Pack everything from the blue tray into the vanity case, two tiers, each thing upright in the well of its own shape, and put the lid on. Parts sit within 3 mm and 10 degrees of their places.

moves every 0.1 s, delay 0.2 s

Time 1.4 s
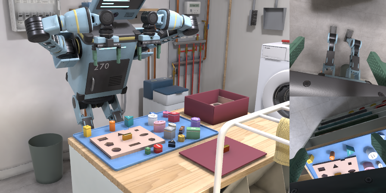C516 R455563610500600499585500553110e381521593 L505566662499600501416500446110e567524707

hold
B501501502
B503505508
B505511517
B508516525
B510521532
B512525539
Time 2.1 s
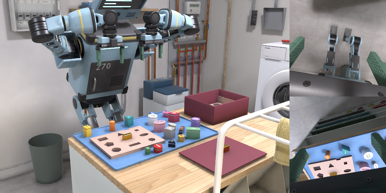C516 R464563611501600499582500557110e391521591 L512566665500600501418500442110e572524713

B513529545
B515532550
B516535553
B517537556
B517538558
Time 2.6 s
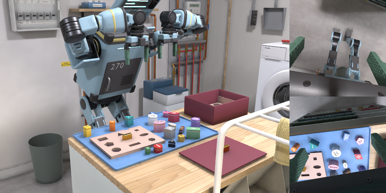C516 R500563621501600499571500570110e431521589 L537566683499600501429500429110e588524741

B517538559
B516537557
B516535555
B515533552
B514531548
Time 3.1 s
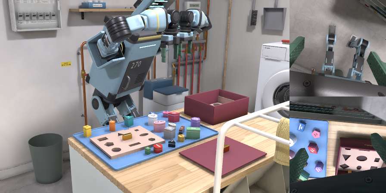C516 R541563642500600499554500584110e480521595 L564566711499600500446500416110e600524778

B513527542
B511523535
B509518528
B506513521
B504508513
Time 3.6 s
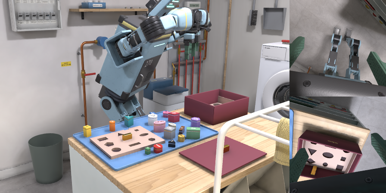C516 R566563662501600499541500591110e513521606 L579566733499600500459500409110e605524804

hold
hold
hold
hold
hold
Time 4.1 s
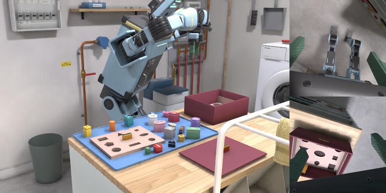C516 R569563664501600499539500592110e517521608 L580566736499600500461500408110e605524808

R499501499
R489505489500504500500
R477510477500507500492
R466515466500510500500
R459518461500513500489e447519475
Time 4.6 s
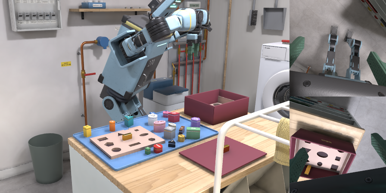C516 R564565660501600499544500590102e512524604 L580566736499600500462500408110e605524808

R457519459500514500500e440521478
R458519459499513500490e439524483
R457520458499513501500e437529488
R457519458500513501490e436530495
R457519459500513500500
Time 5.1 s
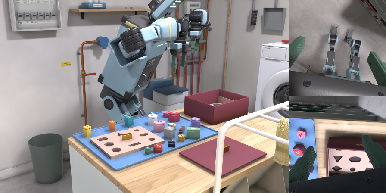C516 R541576638501600499564500577081e480537594 L580566736499600500461500408110e605524808

R458518459499514500489
R457519459499514501500
R457519458499513501490
R457519458499513500500
R458518458500513500490
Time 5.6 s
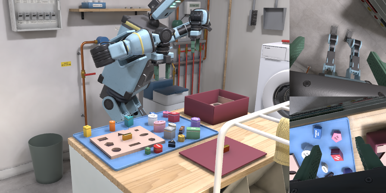C516 R518586616501600500581499558050e445554599 L580566736499600500462500408110e605524808

R458518458500514501500e457510528
R458519458499514501500e460494530 Le500500499
R457518457499513501500e464488529
R457517457499513500500e473494525
R458518457499513500500e481502520
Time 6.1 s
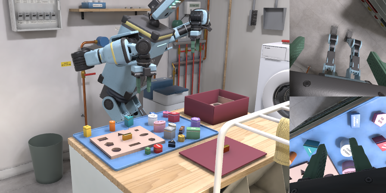C516 R495597593500600500593500536040e422557615 L580566736499600500462500408110e605524808

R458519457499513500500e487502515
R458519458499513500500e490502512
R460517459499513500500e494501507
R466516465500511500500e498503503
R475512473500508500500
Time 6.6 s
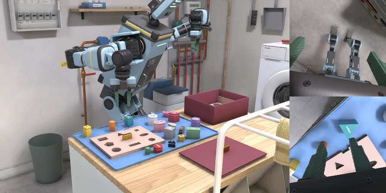C516 R472607571501600500599500512040e414558623 L580566736499600500462500408110e605524808

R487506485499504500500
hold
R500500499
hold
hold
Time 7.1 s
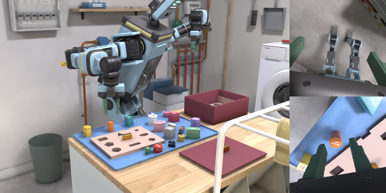C516 R464610564501600499600499505040e414558623 L580566736499600500462500408110e605524808

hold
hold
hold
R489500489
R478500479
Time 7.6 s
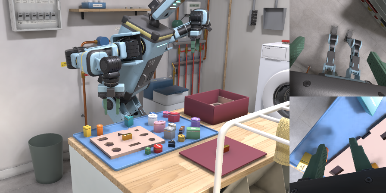C516 R464611564501600499600499505040e414558623 L580566736499600500462500408110e605524808

R474500475e503500496
R476500478e504502495
R485500487
R495500496500500501500
hold
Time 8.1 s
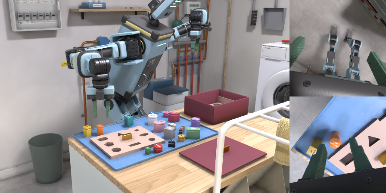C516 R453611553501600500600499505040e416558622 L580566736499600500461500408110e605524808

hold
R499509497
R498516495
R499519495501500499500
R500517497
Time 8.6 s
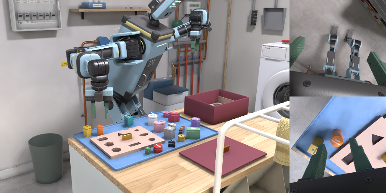C516 R453614552500600500600500505040e416558621 L580566736499600500462500408110e605524808

R500515498
R500512500e501506499
R500511500
R500511500
R500507500
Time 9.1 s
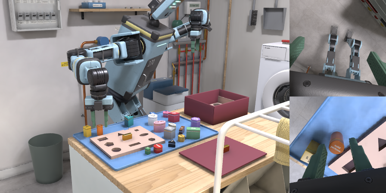C516 R453622551501600500600499505040e417560620 L580566736499600500462500408110e605524808

hold
hold
R500500500500500500479
hold
hold
R500500500
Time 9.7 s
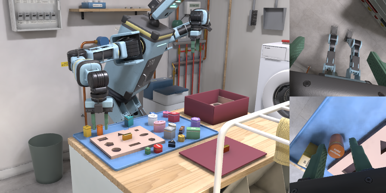C516 R453624551501600500600499505030e418560620 L580566736499600500462500408110e605524808

hold
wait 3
R503483501
R508467503
R521461508e502494497
R536463514e506496493
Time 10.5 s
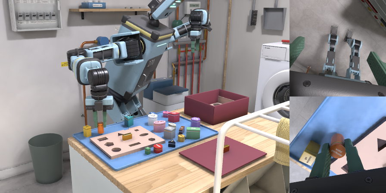C516 R454617552501600500600499505024e417558620 L580566736499600500462500408110e605524808

R549471518e511496488
R556480520e515498485
R559486521e520498481
R560490522500499500500e522496480
R561494523e527495478
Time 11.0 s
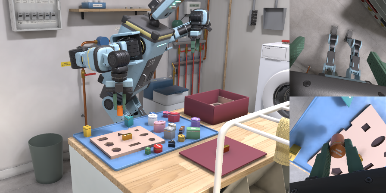C516 R480602561501600500600499505024e424557613 L580566736499600500462500408110e605524808

R561497523e531495477
R561498522e536495477
R561496522
R561497522
R561496522500499499500
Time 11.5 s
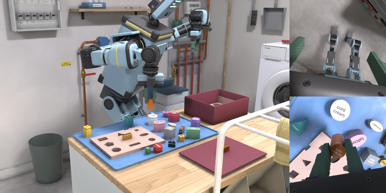C516 R513599573500600500600500505024e441554601 L580566736499600500462500408110e605524808

R561497522
R562497523
R561497523500499500500
R561497523e558491494
R561497522
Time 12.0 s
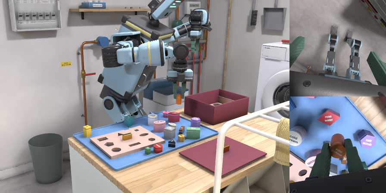C516 R547597585500600500600500506024e470550593 L580566736499600500462500408110e605524808

R561496522
R561497523
R561498523500499499500
R560499522
R558499521
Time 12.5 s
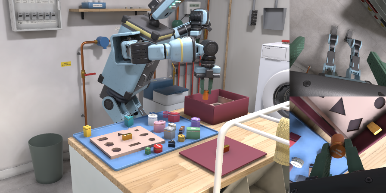C516 R580595598500600499600500507024e503547596 L580566736499600500462500408110e605524808

R548501518
R535503513
R518503506
hold
hold
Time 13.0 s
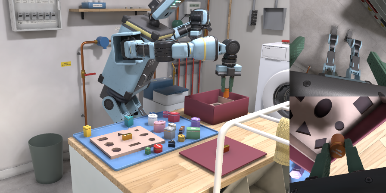C516 R602596606500600499600500507024e525547606 L580566736499600500462500408110e605524808

hold
hold
hold
R500500499
hold
hold
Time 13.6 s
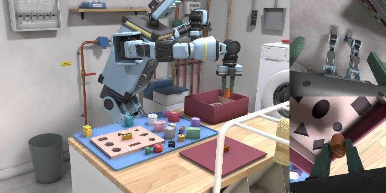C516 R602596606501600499600499508024e525547606 L580566736499600500462500408110e605524808

hold
R500512500
R499526499
R499537498e500513499
R500540499
R500534500500499500500
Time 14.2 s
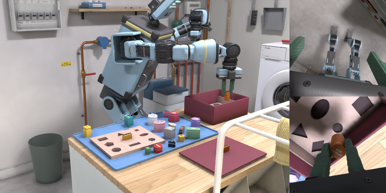C516 R602603605501600499600499508024e524551605 L580566736499600500462500408110e605524808

R499524500
R500511499500500500500
hold
R500500500
hold
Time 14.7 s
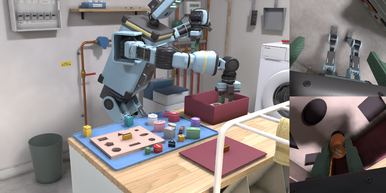C516 R602616605500600499600500508024e525556606 L580566736499600500462500408110e605524808

R500500500
R500502501
R500505501
R500506501
R500506500
R500505500
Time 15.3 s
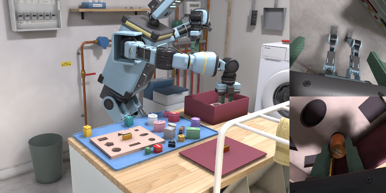C516 R602618605500600499600500508024e525556606 L580566736499600500462500408110e605524808

R500506500
R500506500
R500506500
R500504500
hold
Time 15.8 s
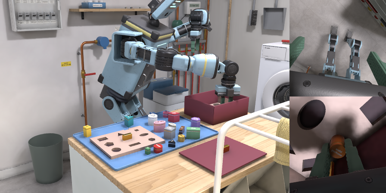C516 R602621605500600499600500508024e525558606 L580566736499600500462500408110e605524808

hold
R500501500500500500510
R500501500500500500507
hold
hold
R500495500
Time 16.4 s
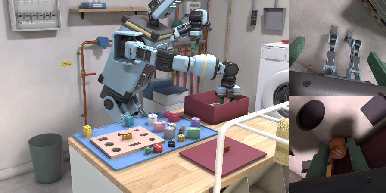C516 R602622605500600499600500508031e525558606 L580566736499600500462500408110e605524808

R500481499
R498465498500501500500
R492455496500504500500
R485455493500506500500
R477466488500510500500
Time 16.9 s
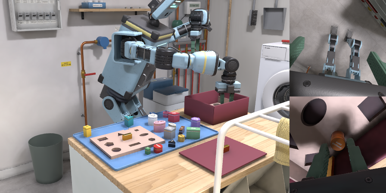C516 R601611605501600499600500507031e523552604 L580566736499600500462500408110e605524808

R469482484500514500506
R459497478500518500500
R451506474501521500505e453499482
R448509473501523500500e449500485
R447509473500523501504e449504489
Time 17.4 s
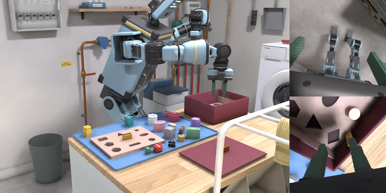C516 R584600596501600498598499482041e504549596 L580566736499600500462500408110e605524808

R448510473500523501500
R448512472500524501503
R447511472500524500500
R447510472500523500500
R447510472500523500500
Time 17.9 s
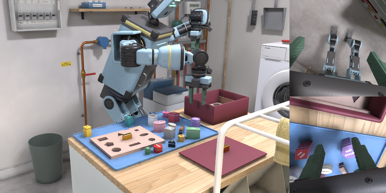C516 R556606581500600499581499441047e476551592 L580566736499600500462500408110e605523809

R448511473500523500500
R449511473500522500500
R452511475500521500500e467504509
R462511480500517500500e475504508
R474510486500512501500e485502505
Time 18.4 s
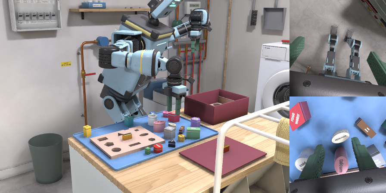C516 R528612566501600499549499413047e454552596 L580566736499600500462500408110e605523808

R488504493e494500502
R496502498e498500501
R500500500500500500500e500500500
Re500500500
hold
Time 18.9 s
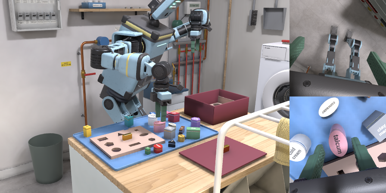C516 R518615562501600500535499406047e450553598 L580566736499600500462500408110e605524808

hold
R499505500
R497510499500501500500
R497512499
R499512500
R500512500
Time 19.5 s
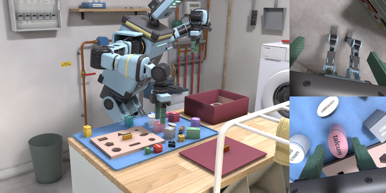C516 R517619561500600500534499406047e449553598 L580566736499600500462500408110e605524808

R500510500
R500506500
hold
hold
R500500500500500500479
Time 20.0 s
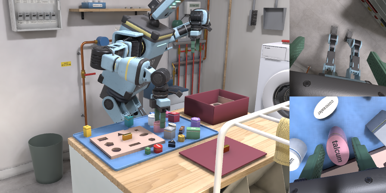C516 R517623561500600500534499406047e450554597 L580566736499600500462500408110e605524808

hold
hold
hold
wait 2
R502485502
R506469505
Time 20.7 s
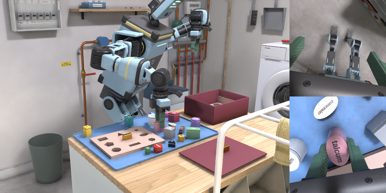C516 R517623561501600500534499406032e450554597 L580566736499600500462500408110e605524808

R516461512500499500500
R527462520500497500500
R538468528500496500500
R544476533501496500500
R547483536501495500500e536494491
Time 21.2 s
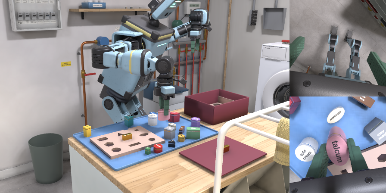C516 R526606568501600499537499407032e455553596 L580566736499600500462500408110e605524808

R548487537500495500500e540493492
R549491537500495500500e543492494
R548495537500495500500
R549493537500496499500
R549496537500496500500
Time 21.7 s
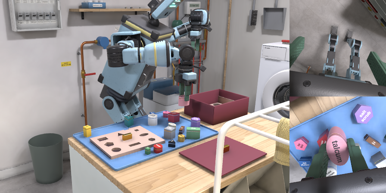C516 R552598587500600500545500411032e477549592 L580566736499600500462500408110e605524808

R549500537500495500500
R549504537500495499500e549497509
R547510536500495499500e548499512
R544517534500495500500e547503515
R536528527
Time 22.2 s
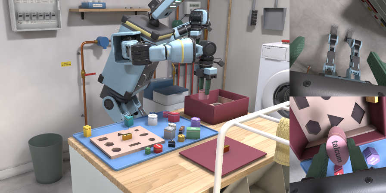C516 R578598607501600499553499415032e504548596 L580566736499600500462500408110e605524808

R526535519500498499500
R513535510
R504529503
R500516500
R500505500
